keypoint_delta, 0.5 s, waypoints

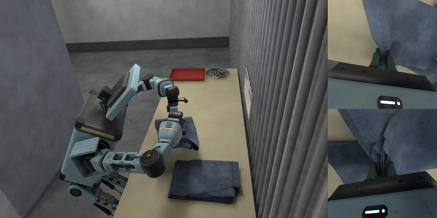R -12 942 1080, 0 99 14, -4 -14 99, 22. L -22 942 1301, 0 99 -16, 1 -16 -99, 14. Base. Camera 1127, -6 54 84, 99 10 0

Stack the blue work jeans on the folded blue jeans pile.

R500499500499498509500501491 L500499500499501508499499495 B502475506
